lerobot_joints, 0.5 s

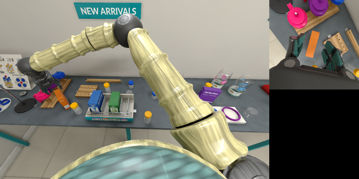R joints 110 -8 70 82 -88 -61 -113, 724 377 191, 35 16 -92, 42 -91 0, 66. Torso joints 653. Base. Camera 127 -21 681, 66 -18 -73, -26 -96 0
{"j1.pos": 110.0, "j2.pos": -8.3, "j3.pos": 69.9, "j4.pos": 82.1, "j5.pos": -88.0, "j6.pos": -60.7, "j7.pos": -113.0, "grip.pos": 59, "t1.pos": 653.3, "forward.pos": 0.0, "left.pos": 0.0, "turn_left.pos": 0.0}

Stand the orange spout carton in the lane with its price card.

{"j1.pos": 107.7, "j2.pos": -8.8, "j3.pos": 67.7, "j4.pos": 82.4, "j5.pos": -90.8, "j6.pos": -58.1, "j7.pos": -110.9, "grip.pos": 59, "t1.pos": 653.4, "forward.pos": 0.2, "left.pos": 0.0, "turn_left.pos": 0.0}
